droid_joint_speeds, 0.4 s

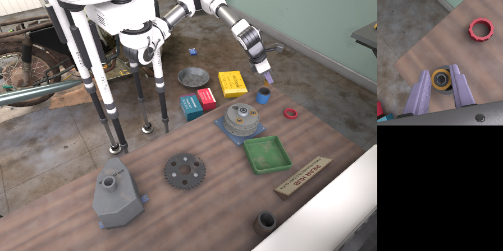R joints -99 109 87 117 105 73 -75, 653 364 127, 35 43 -83, 78 -62 0, 27. Torso joints 531. Base. Camera 1015 -418 740, -49 43 -76, 66 75 0

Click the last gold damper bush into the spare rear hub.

[0.02, -0.04, -0.31, 0.46, -0.12, 0.07, 0.13, 0.86, 0.002, 0.000, 0.000, 0.000]
